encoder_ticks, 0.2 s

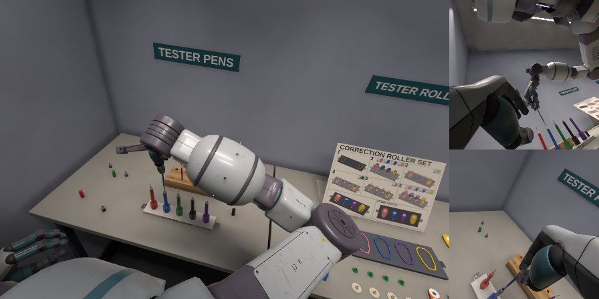R joints 89 41 -63 134 49 -87 56, 573 -10 1094, 7 4 -100, 89 44 9, 0, tips 21 47 153, 25 69 155, 9 54 86. L joints -36 9 16 137 147 -50 -123, 292 177 966, 78 -57 -26, -21 15 -97, 30, tips 22 -33 154, 30 -83 155, 6 -84 154. Torso joints 487. Base. Camera 74 -304 1598, 79 13 -60, 23 -97 8
3055,2518,1335,3577,2604,1053,2687,0,21,47,153,25,69,155,9,54,86,1644,2152,2230,3610,3718,1484,649,30,22,-33,154,30,-83,155,6,-84,154,487,0,0,2048

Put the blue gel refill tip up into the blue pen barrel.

3051,2517,1333,3578,2599,1054,2688,0,22,50,153,25,65,154,9,54,86,1644,2152,2229,3610,3718,1484,649,30,22,-33,154,30,-83,154,6,-83,154,487,0,0,2048
